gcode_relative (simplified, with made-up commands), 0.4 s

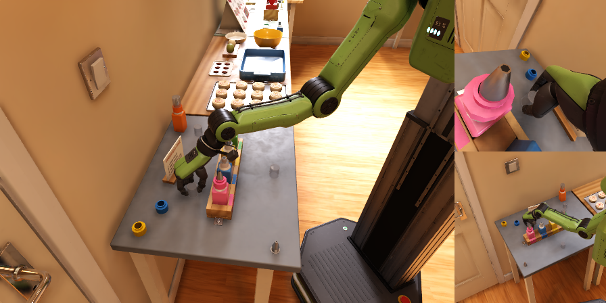R 643 -169 25, 0 0 -100, 100 -4 0, 12, tips 15 27 124, 15 64 125, 7 44 65, -10 41 57. Base. Camera 738 396 657, -26 -71 -65, -93 36 -2

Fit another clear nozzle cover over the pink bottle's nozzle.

G91 G1 X-6.4 Y8.0 Z69.7 A-0.1 B0.4 C1.0 S0.3
M100 (middle) 0.1 2.0 -2.1
M100 (ring) 0.0 0.8 -1.2
